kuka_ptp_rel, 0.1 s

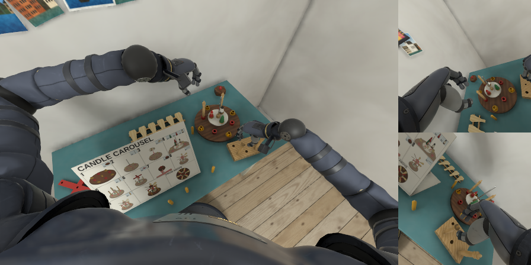R joints 25 45 -44 114 51 -60 -2, 462 -143 176, 0 0 -100, 65 76 0, 30, tips 15 24 124, 24 69 126, 6 69 125, -10 40 66, -21 39 59. L joints 77 52 -74 126 47 -64 56, 520 100 397, 21 -15 -97, -88 40 -25, 30, tips 15 -24 125, 24 -69 126, 6 -69 126, -10 -40 66, -21 -39 59. Torso joints 816. Base. Camera 118 11 753, 52 8 -85, 15 -99 0

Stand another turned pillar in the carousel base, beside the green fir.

R: PTP_REL {A1 -0.55, A2 -0.23, A3 -0.31, A4 -0.84, A5 -0.41, A6 0.98, A7 -0.51}
R: GRIP(29.8)
L: GRIP(30.7)
